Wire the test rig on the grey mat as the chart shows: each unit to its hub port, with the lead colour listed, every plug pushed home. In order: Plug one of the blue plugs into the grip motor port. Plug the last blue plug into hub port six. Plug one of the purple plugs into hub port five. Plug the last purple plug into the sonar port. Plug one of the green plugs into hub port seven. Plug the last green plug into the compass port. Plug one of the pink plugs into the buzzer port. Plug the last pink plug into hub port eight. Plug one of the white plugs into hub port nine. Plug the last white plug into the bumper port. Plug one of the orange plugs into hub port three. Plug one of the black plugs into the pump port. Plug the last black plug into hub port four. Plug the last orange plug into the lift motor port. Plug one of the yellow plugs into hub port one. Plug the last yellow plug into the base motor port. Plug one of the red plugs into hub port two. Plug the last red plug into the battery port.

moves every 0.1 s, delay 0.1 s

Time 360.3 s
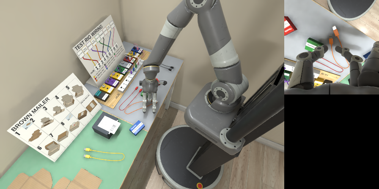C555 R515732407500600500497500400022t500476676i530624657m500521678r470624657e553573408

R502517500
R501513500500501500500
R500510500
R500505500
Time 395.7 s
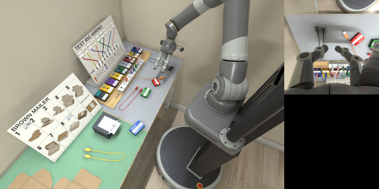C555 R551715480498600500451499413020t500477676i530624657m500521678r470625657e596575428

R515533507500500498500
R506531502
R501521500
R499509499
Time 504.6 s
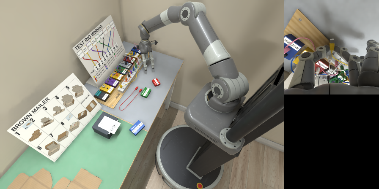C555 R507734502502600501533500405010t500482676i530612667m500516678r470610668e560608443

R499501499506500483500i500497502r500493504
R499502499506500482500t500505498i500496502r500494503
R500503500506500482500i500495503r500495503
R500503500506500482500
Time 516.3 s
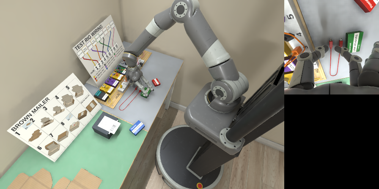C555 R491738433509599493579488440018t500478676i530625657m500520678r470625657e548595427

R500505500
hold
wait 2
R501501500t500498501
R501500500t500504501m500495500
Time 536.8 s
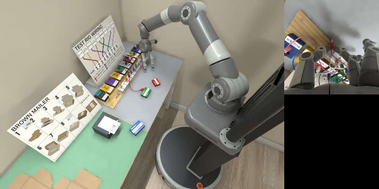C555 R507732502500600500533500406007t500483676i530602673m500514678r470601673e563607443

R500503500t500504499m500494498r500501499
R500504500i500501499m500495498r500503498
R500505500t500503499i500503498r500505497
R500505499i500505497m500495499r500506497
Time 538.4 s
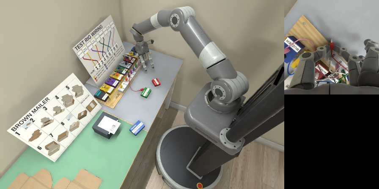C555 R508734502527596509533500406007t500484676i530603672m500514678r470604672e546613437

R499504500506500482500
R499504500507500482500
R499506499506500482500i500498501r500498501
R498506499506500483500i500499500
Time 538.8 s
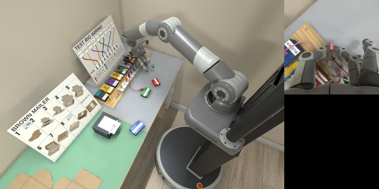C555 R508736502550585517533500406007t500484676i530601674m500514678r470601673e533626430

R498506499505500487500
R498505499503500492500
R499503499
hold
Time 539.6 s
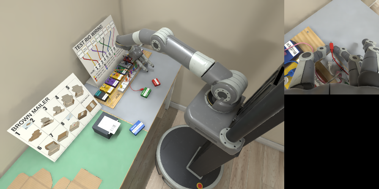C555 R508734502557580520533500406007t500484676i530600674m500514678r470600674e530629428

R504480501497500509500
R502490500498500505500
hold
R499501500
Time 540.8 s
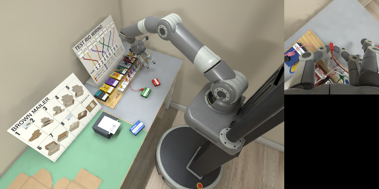C555 R510724501549585517532501405006t500484676i530597675m500514678r470596675e535614428

R502481490499502500500
R502474488
R503468485500502501500
R503465483499503501500
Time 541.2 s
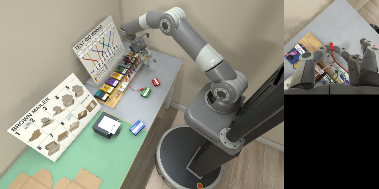C555 R511713495549586516530501405006t500484676i530595676m500514678r470595676e538603424

R503463481499503500500
R502462479499504500500
R501458475499505500500
R501454473500505500500
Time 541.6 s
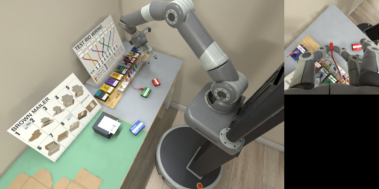C555 R512695486549587513525500403006t500484676i530595676m500514678r470595676e542589417

R501452471500505500500
R501452470499505499500
R500452469499506499500
R499452467499506499500
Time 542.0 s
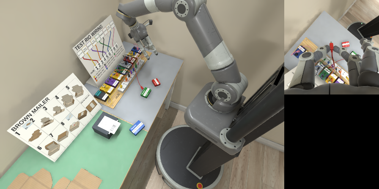C555 R512674472549587510518501402006t500484676i530595676m500514678r470595676e548576407

R499453465499506499500
R499454464499507499500
R500457464499507499500
R500460463499507499500
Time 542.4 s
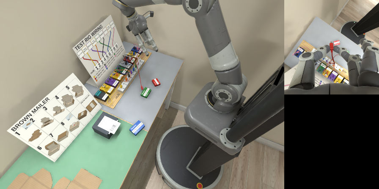C555 R512654457549587505509501400006t500484676i530595676m500514678r470595676e554567396

R500464462499507499500
R500467462499507499500
R501471463499506499500
R502474462499506499500
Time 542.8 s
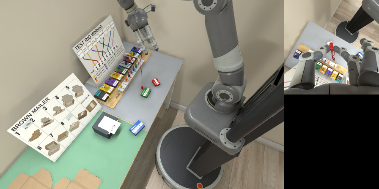C555 R513639440550587500500500400006t500484676i530595676m500514678r470595676e560560387

R503478461499506499500
R503482461500506499500
R504487462500506500500
R505490464499505500500
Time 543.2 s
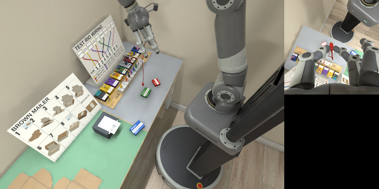C555 R515631422549587496491501400006t500484676i530595676m500514678r470595676e567556380

R506493467499504499500
R505495470499504499500
R505497471499504500500
R506499472499503500500
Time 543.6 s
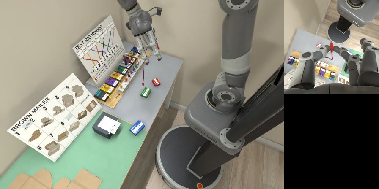C555 R517629408549587493486500401006t500484676i530595676m500514678r470595676e573553374

R507500474499503500500
R506501477
R504502483500502499500
R503501488
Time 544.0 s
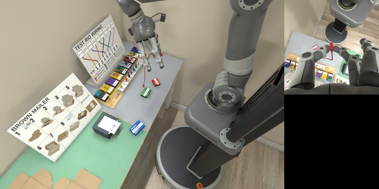C555 R520629398549587491482500402006t500484676i530595676m500514678r470595676e577551371

R503501491
R503501492
R502501492499501500500
R502501493
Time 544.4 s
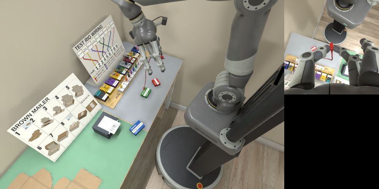C555 R521629394550586491481500402006t500484676i530595676m500514678r470595676e579551370

hold
R501500499
R500500500
hold
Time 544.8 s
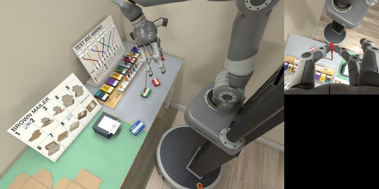C555 R522630393550586490481500402006t500484676i530595676m500514678r470595676e579551370

hold
hold
hold
hold
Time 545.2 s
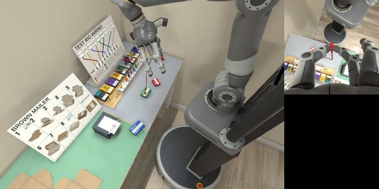C555 R522630393550586490481500402006t500484676i530595676m500514678r470595676e579551370

hold
hold
hold
hold
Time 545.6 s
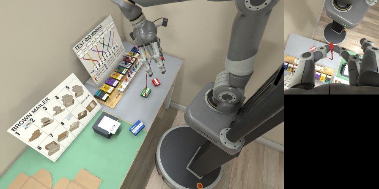C555 R522630393550586490481500402006t500484676i530595676m500514678r470595676e579551370

hold
hold
hold
hold
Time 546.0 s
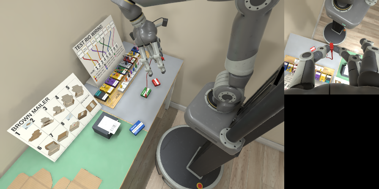C555 R522630393550586490481500402006t500484676i530595676m500514678r470595676e579551370

hold
hold
hold
hold
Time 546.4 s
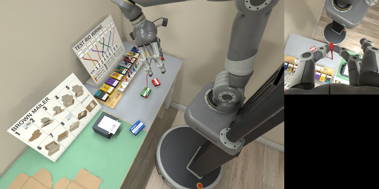C555 R522630393550586490481500402006t500484676i530595676m500514678r470595676e579551370

hold
hold
hold
hold
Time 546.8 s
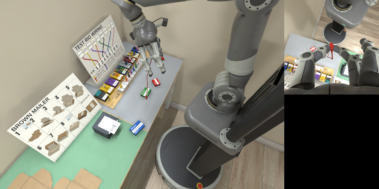C555 R522630393550586490481500402006t500484676i530595676m500514678r470595676e579551370

hold
hold
hold
hold
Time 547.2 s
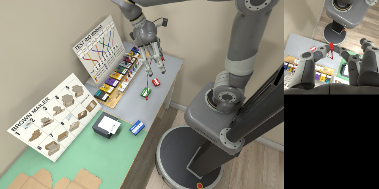C555 R522630393550586490481500402006t500484676i530595676m500514678r470595676e579551370

hold
hold
hold
hold
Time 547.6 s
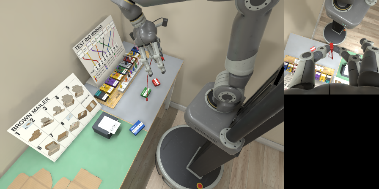C555 R522630393550586490481500402006t500484676i530595676m500514678r470595676e579551370

hold
hold
hold
hold
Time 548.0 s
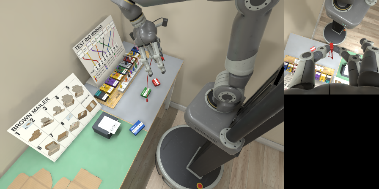C555 R522630393550586490481500402006t500484676i530595676m500514678r470595676e579551370

hold
hold
hold
hold
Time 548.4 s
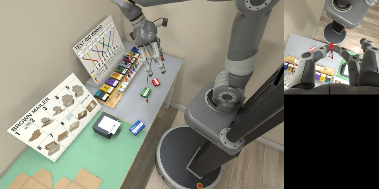C555 R522630393550586490481500402006t500484676i530595676m500514678r470595676e579551370

hold
hold
hold
hold
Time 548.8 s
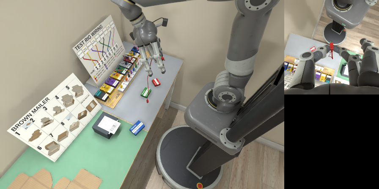C555 R522630393550586490481500402006t500484676i530595676m500514678r470595676e579551370

hold
hold
hold
hold
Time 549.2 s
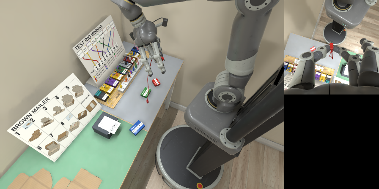C555 R522630393550586490481500402006t500484676i530595676m500514678r470595676e579551370

hold
hold
hold
hold
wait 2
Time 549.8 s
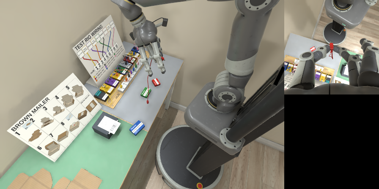C555 R522630393550586490481500402006t500484676i530595676m500514678r470595676e579551370

R500510500501499501500
R499521501501497502500t500517493i500501499m500473487r500501500
R499525502500496502500t500522489m500466481
R497524503500496502500m500465480
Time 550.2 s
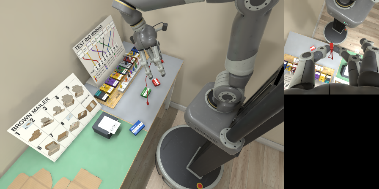C555 R521637394548587492485500401005t500484676i530596676m500513678r470596676e579551370

R492525506501495503500t500522489i500499500r500499501
R486526509501493504500
R483526511500493505500i500499501
R482526513500493505500
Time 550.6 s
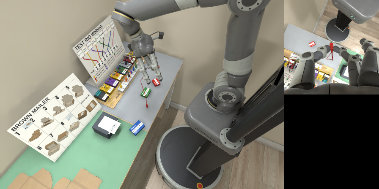C555 R516649398545589497494500400005t500485675i530595676m500513678r470596676e573553372

R482526514501492506500
R480527514500491507500
R479529515499489508500
R479532519499486510500
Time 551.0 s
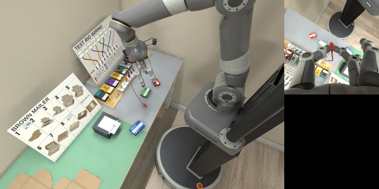C555 R507661404537593502508499400005t500485675i530595676m500513678r470595676e566555376

R479534522498483513500
R478535524496480515500
R477537525494478516500
R476538527492477517500
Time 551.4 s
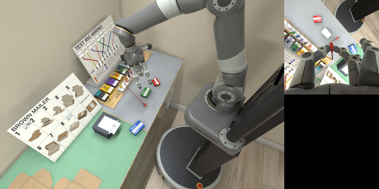C555 R496678414518598504536497407005t500485675i530595676m500513678r470595676e563558382

R477537528491479517500
R478535528490481516500
R483527522492487512500
R488518516494493509500e505514538
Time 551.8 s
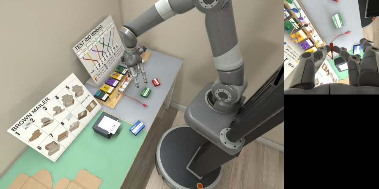C555 R486693424498600492561494421005t500485675i530595676m500513678r470595676e558564396

R490513511494495508500e514516544
R491512513494496507500e516519546
R490513514494497507500e516523546
R487516514493498508500e519530551
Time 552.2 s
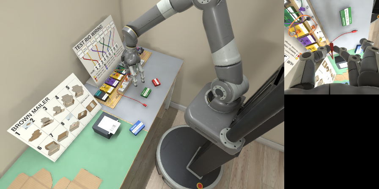C555 R481699429490598482566494425005t500485675i530595676m500513678r470595676e564573416

R486518516491498509500e522539555
R486518519490499510500e524547555
R486519518491500510500e525552551
R487521515492500509500e522556545
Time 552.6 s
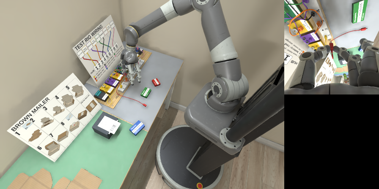C555 R474707436478592469569492428005t500485675i530595676m500513678r470595676e573593439

R488523514492500508500e519559538
R490526511494500506500e515555529
R494528507e509546520
R496526503500500502500e503531511
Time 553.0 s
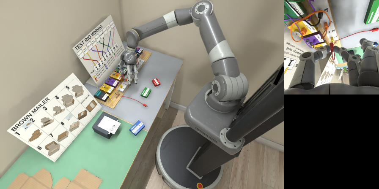C555 R470718441471587461570491429005t500485675i530595676m500513678r470595676e578616452

R497524502e498519505
R499516501e497510502
R500506500e499504501
hold
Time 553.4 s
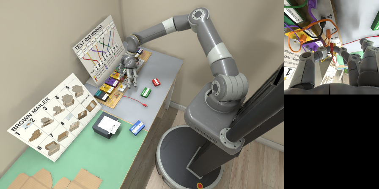C555 R469725441470587461570492429005t500485675i530595676m500513678r470595676e578622454

hold
R502506500498502501500
R503511499496504501500
R503512499497503501500
